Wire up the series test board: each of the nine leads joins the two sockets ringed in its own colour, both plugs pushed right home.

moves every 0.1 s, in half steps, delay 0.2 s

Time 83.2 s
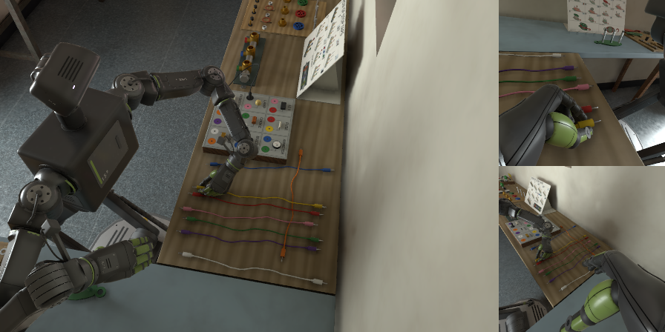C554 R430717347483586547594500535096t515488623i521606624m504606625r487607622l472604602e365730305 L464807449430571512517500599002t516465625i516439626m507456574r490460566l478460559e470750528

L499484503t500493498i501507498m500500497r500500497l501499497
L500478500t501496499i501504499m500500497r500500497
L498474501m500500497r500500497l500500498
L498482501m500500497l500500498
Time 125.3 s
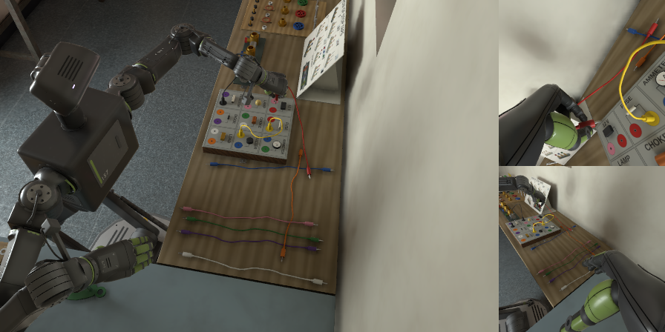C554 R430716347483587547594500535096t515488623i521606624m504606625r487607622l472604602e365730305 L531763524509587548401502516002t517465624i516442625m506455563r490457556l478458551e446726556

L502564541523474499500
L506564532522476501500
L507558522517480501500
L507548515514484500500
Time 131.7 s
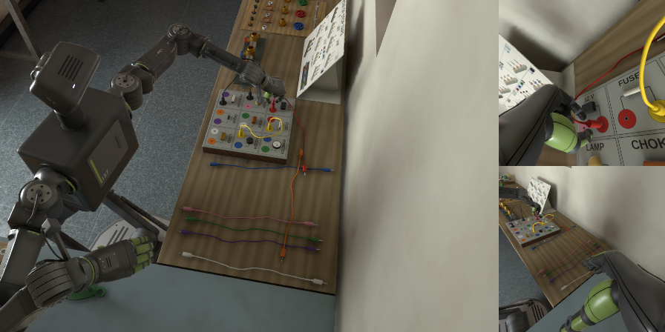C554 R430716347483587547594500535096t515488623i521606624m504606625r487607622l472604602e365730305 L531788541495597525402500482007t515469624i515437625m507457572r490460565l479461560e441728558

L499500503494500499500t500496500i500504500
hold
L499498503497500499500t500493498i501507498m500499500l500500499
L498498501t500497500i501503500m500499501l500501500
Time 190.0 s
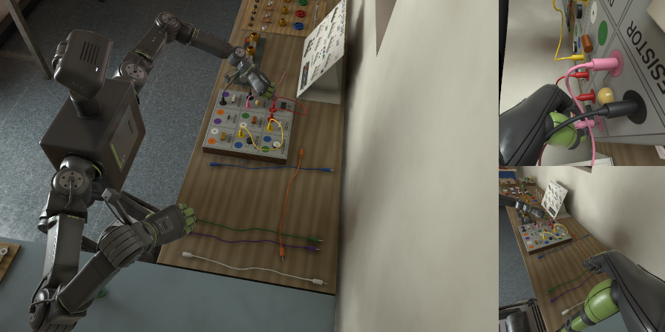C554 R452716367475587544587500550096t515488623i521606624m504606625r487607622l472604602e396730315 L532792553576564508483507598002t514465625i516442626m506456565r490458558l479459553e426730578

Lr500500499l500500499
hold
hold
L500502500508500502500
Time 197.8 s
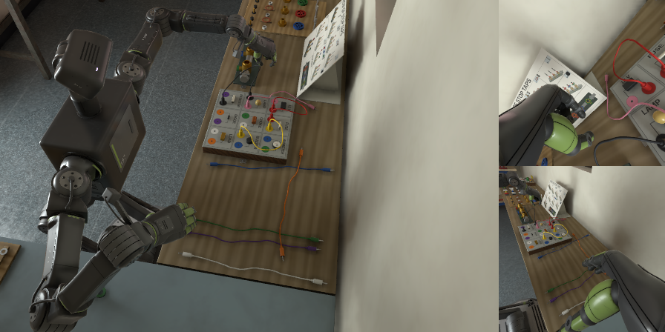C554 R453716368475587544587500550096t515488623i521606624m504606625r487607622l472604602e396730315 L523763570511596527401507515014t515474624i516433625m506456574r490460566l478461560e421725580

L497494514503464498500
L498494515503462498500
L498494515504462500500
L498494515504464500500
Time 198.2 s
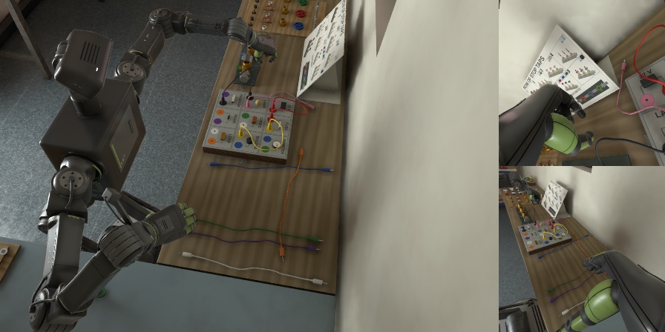C554 R453716368475587544587500550096t515488623i521606624m504606625r487607622l472604602e396730315 L523762573504595531401509487014t515474624i516433625m506456574r490460566l478461560e424726579

L499494513504464500500
L498496515504464500500
L498496515504464500500
L498496515504462500500e535504488
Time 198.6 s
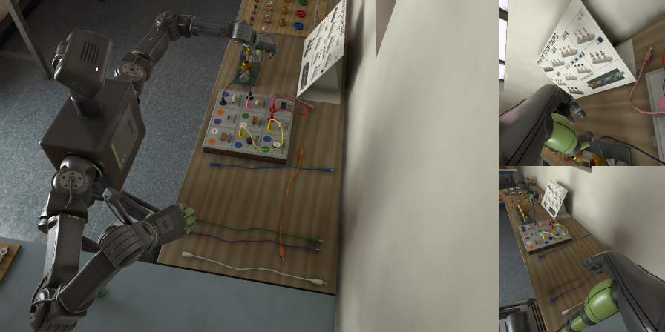C554 R453716368475587544587500550096t515488623i521606624m504606625r487607622l472604602e396730315 L522761577496594533409510460014t515474624i516433625m506456574r490460566l478461560e431729577

L498496515504462500500
L498496515504464500500
L498498515504464502500
L499498517504464502500
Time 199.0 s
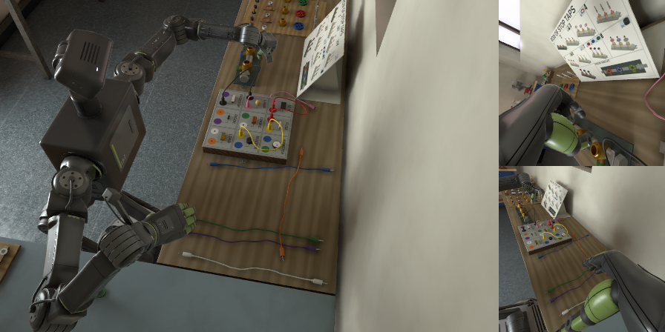C554 R453716368475587544587500550096t515488623i521606624m504606625r487607622l472604602e396730315 L522761580487593533424512436014t515474624i516433625m506456574r490460566l479461560e438730574

L498498515506464501500
L497496514504470500500
L498496511503478501500
L497498507501488502500
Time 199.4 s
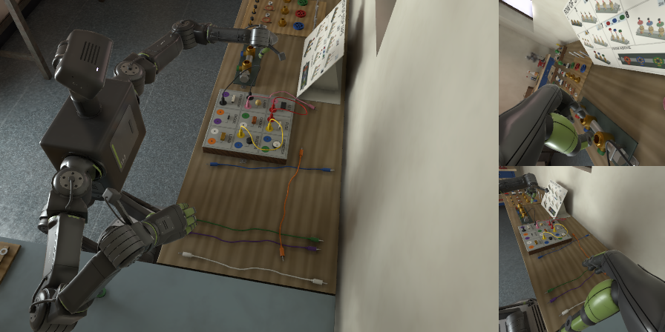C554 R453716368475587544587500550096t515488623i521606624m504606625r487607622l472604602e396730315 L521761584476592530447513417014t515474624i516433625m506456574r490460566l479461560e448732569

hold
L497498499
hold
B500500499
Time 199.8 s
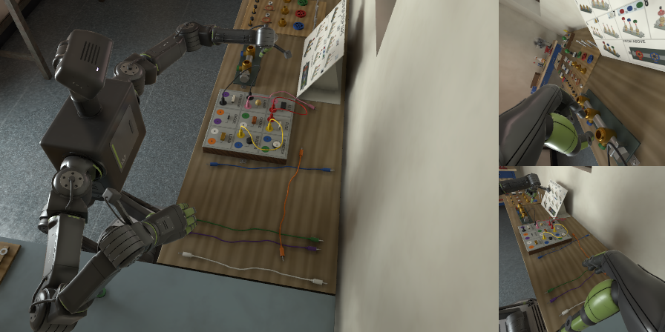C554 R453716368475587544587500550096t515488623i521606624m504606625r487607622l472604602e396730315 L521761585473592529453514413014t515474624i516433625m506456574r490460566l479461560e449732568

B500502491
B499505476
B498509459
B498512446
B498514438
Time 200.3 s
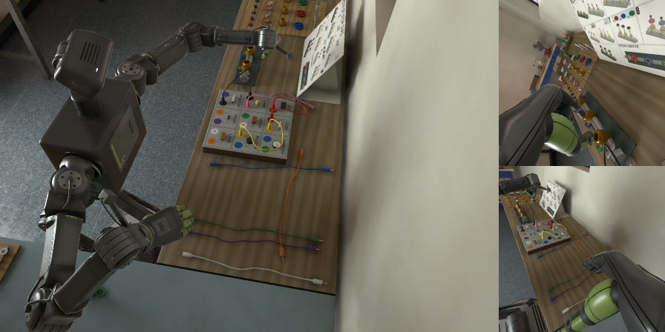C554 R450717366477586544588500547096t515488623i521606624m504606625r487607622l472604602e391730316 L525760581474592530450514414014t515474624i516433625m506456574r490460566l479461560e453732567

B498515434
B498514435
B499513440
B499511450
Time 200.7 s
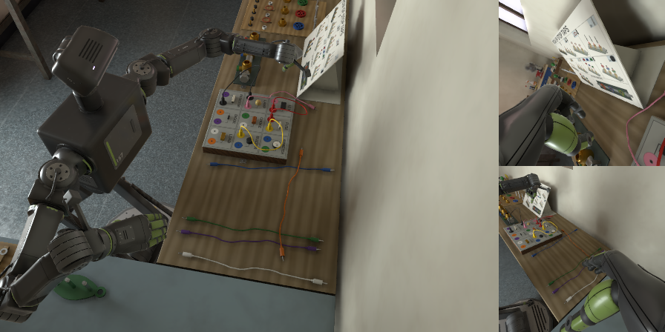C554 R434716362485587548595500530096t515488623i521606624m504606625r487607622l472604602e367730323 L547761560480592534435514425014t515474624i516433625m506456574r490460566l479461560e474732558

B499508464
B499504481
hold
hold
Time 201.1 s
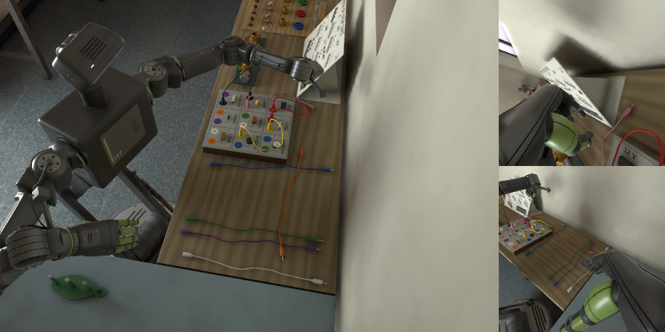C554 R420716361493587550599500514096t515488623i521606624m504606625r487607622l472604602e347730333 L564761537485592537424514436014t515474624i516433625m506456574r490460566l479461560e491732547

hold
hold
hold
hold
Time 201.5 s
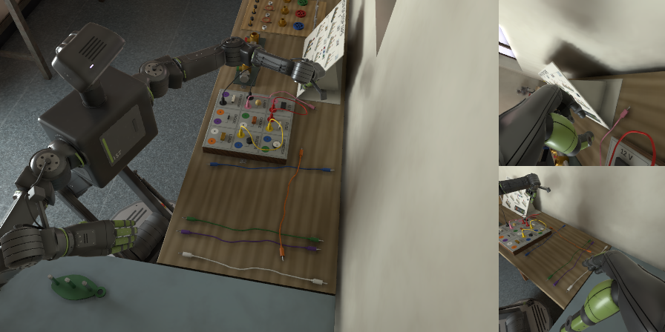C554 R419717360493586550599500514096t515488623i521606624m504606625r487607622l472604602e347730333 L564761537486592537424514436014t515474624i516433625m506456574r490460566l479461560e491732548

L503512505
L508526509
L513540513
L518550517
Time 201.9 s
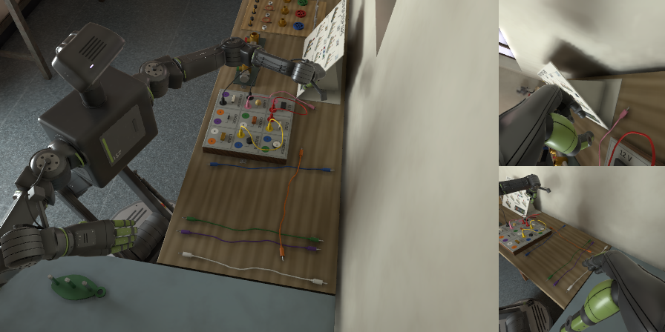C554 R419716360493587550599500514096t515488623i521606624m504606625r487607622l472604602e347730333 L565763538485592537424514436014t515474624i516433625m506456574r490460566l479461560e491733548

L518562522
L519570526
L518570529
L517568527
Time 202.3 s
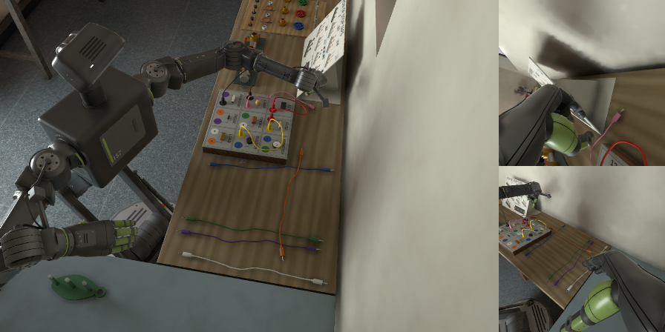C554 R420716360493587550599500514096t515488623i521606624m504606625r487607622l472604602e347730333 L569775542485592537424513436014t515474624i516433625m506456574r490460566l479461560e491736547

L512560523
L509552522
L506542520
L503536517
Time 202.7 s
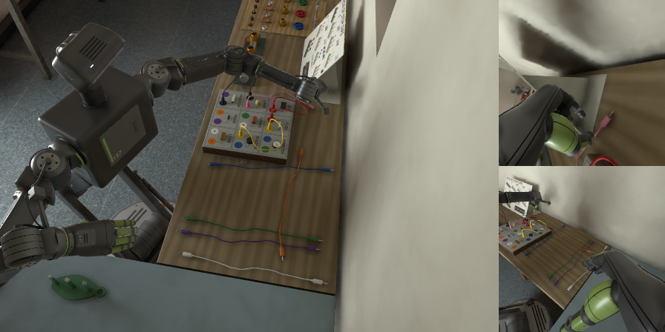C554 R420716360493587550599500514096t515488623i521606624m504606625r487607622l472604602e347730333 L573790548485592537424513436014t515474624i516433625m506456574r490460566l479461560e491740546

L503526512
L502518511
L499508506
L498502501
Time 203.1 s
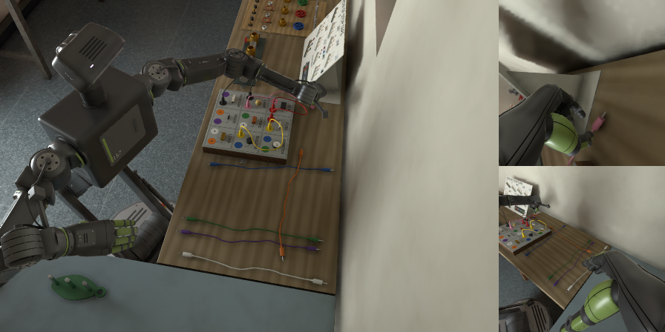C554 R419716360493587550599500514096t515488623i521606624m504606625r487607622l472604602e347730333 L574798551485592537424514436014t515474624i516433625m506456574r490460566l479461560e491743545

hold
hold
L499508503498496501500
L502520506497494502500
L503528508497494502500
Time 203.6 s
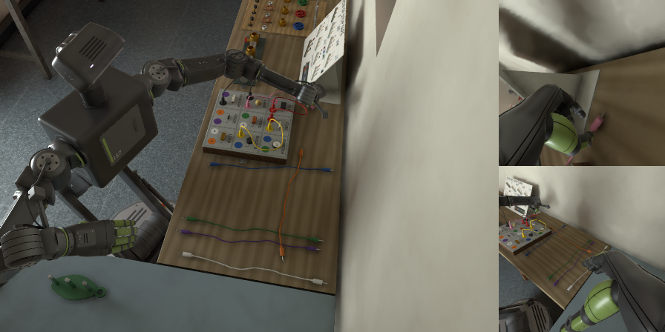C554 R419716360493587550599500514096t515488623i521606624m504606625r487607622l472604602e347730333 L574799552486592537424514436014t515474624i516433625m506456574r490460566l479461560e491744544

L503528508497494502500
L500522504e508504486
L499514503
hold
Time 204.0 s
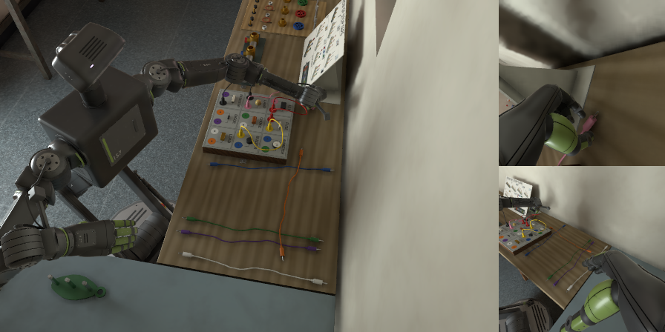C554 R420716360493587550599500514096t515488623i521606624m504606625r487607622l472604602e347730333 L575806553482592534427510432014t515473624i516433625m506456574r490460566l479461560e493746540

L498508504
hold
Lt503501501
Lt503497501i500504500
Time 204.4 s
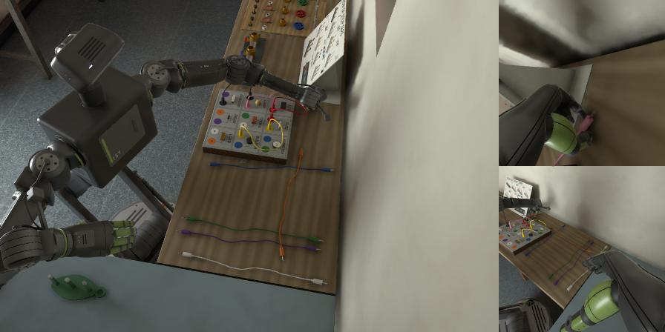C554 R419717360493586550599500514096t515488623i521606624m504606625r487607622l472604602e347730333 L575806553482593533427510432013t513473624i516433625m506456574r490460566l479461560e493746539

L498504504t502497501
L498500504t502496500i500504500
L499500506t502494500i500504500
Li500504500
Lt502495500i500505500
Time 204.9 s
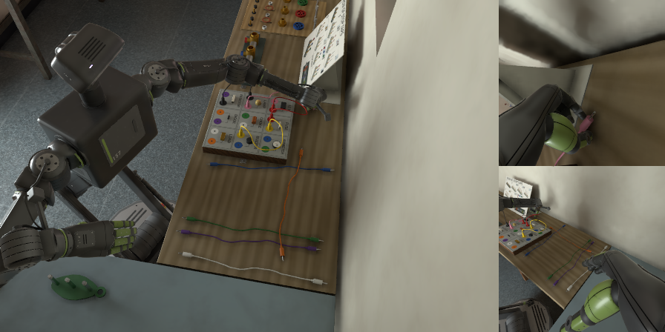C554 R419717360493586550599500514096t515488623i521606624m504606625r487607622l472604602e347730333 L575806553482593533427510432009t514470624i516437625m506456574r490460566l479461560e493746540

Lt501494500i500505500
Lt501494500i500505500
L497500499t502496499i501503499
L500496488499500498500t502493497i501507497m500500499r500500499l500500499
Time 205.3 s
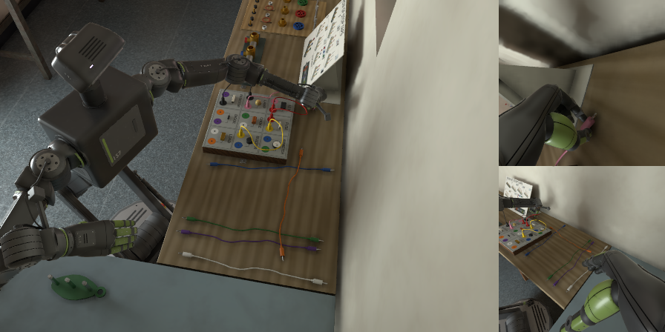C554 R419716360493586550599500514096t515488623i521606624m504606625r487607622l472604602e347730333 L575806553482593533427510432003t514467625i516441626m506456574r490460566l479461560e493746540

L503490472495500496500t502489496i502512495m500500497r500500497l501500497
L506488454493500493500t502490497i502510497
L505492445493502493500t501493498i501505498m500500497r500500497l501499497
L505494447493502493500t501495499i500503499m500500497r500500497
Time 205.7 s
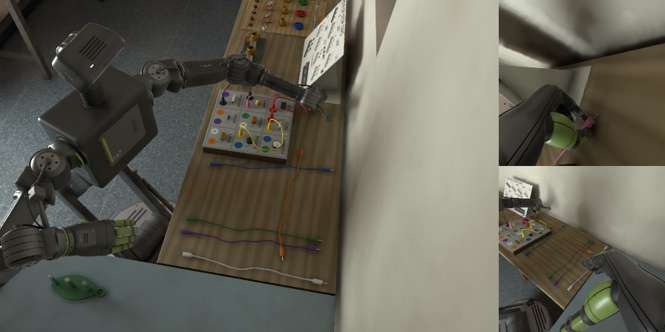C554 R420716360493587550599500514096t515488623i521606624m504606625r487607622l472604602e347730333 L576805550483593532427510432001t514466624i516443625m506456573r490460564l479461558e493746539

L504496455494500494500m500500497l500500498
L504500465495500496500m500500497r500499498l500500498
L503502475495500496500
L500500488
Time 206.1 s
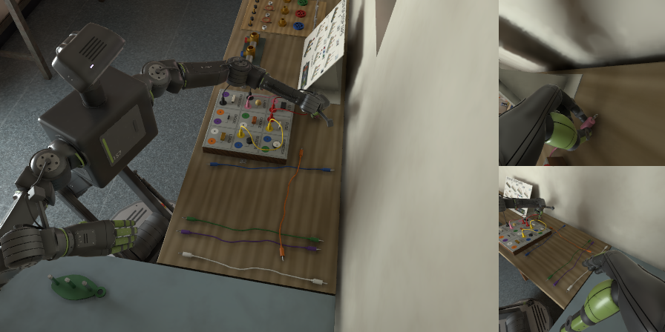C554 R419716360493587550599500514096t515488623i521606624m504606625r487607622l472604602e347730333 L578804539488595527427511432002t514466625i516442625m506456569r490460561l479460555e494747537

hold
hold
L498498501
Lt501496499
L497500499t500499500i500501500
